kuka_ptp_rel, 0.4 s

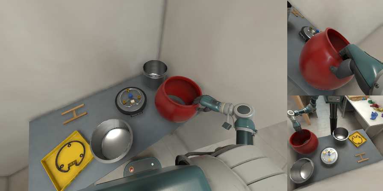R joints -22 26 44 104 88 -77 -67, 357 -396 231, 30 21 -93, 76 54 37, 7, tips 17 33 123, 16 59 123, 3 51 124, -12 55 121, -27 68 109. Torso joints 858. Base. Head -12 56. Camera 122 -22 817, 55 -11 -83, -21 -98 0

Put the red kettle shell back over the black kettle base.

PTP_REL {A1 -2.58, A2 -2.16, A3 1.19, A4 8.71, A5 -2.05, A6 1.63, A7 2.67}
GRIP(0.0)
SET_ring({ring_x -0.2, ring_y -1.7, ring_z -0.3})
SET_little({little_x 0.0, little_y -1.4, little_z 0.0})
